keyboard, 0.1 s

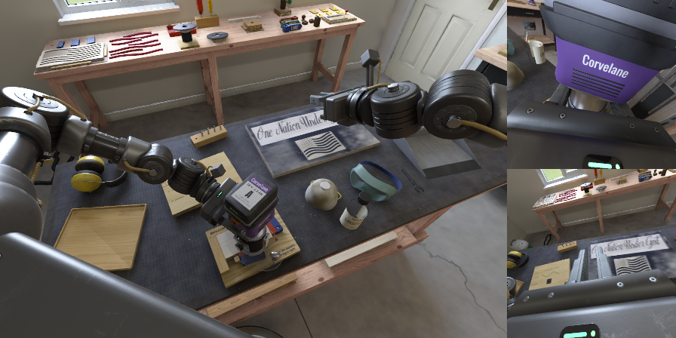R 161 336 506, -39 42 82, 90 0 43, 17. L 1 524 266, 82 25 -52, -53 -1 -85, 61. Base. Head 20 50. Camera 669, 0 77 64, 100 0 0

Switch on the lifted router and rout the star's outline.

L> a1 x10
